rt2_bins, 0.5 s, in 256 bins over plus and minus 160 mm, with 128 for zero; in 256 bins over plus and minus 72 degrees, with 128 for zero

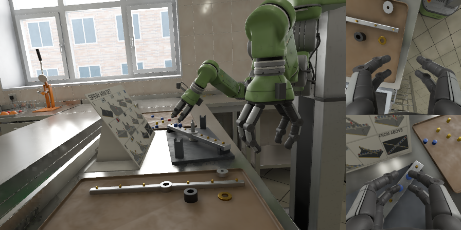R 552 61 102, 57 -20 -79, -34 -94 0, 20, tips 18 -18 147, 18 18 147, -18 18 147, -18 -15 146. L 345 610 149, 0 0 -100, -98 -18 0, 55, tips 19 36 146, 18 -35 146, -18 -36 146, -18 35 146. Base. Camera 532 1102 327, 4 -98 -20, -100 -3 -7

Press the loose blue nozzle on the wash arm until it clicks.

0 130 135 129 128 128 128 214 128 128 128 128 128 128 128 128 128 128 125 129 128 128 128 128 128 128 144 128 128 128 128 128 128 128 128 128 128 128 128 128 128 128
